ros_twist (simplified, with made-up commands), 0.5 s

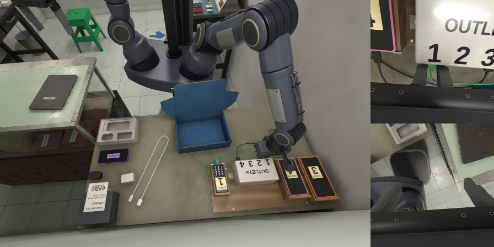R 281 -297 442, 0 0 -100, 0 -100 0, 110. L 408 508 58, 1 0 -100, 32 -95 0, 15. Base. Camera 700 273 742, -47 -15 -87, -25 97 -4

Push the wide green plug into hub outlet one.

right_twist: {linear: {x: -0.003, y: -0.002, z: 0.000}, angular: {x: 0.00, y: 0.00, z: 0.00}}
right_gripper: {position: 0.110}
left_twist: {linear: {x: 0.018, y: 0.007, z: 0.001}, angular: {x: 0.01, y: -0.03, z: 0.00}}
left_gripper: {position: 0.000}
cmd_vel: {linear: {x: -0.001, y: 0.000}, angular: {z: 0.002}}
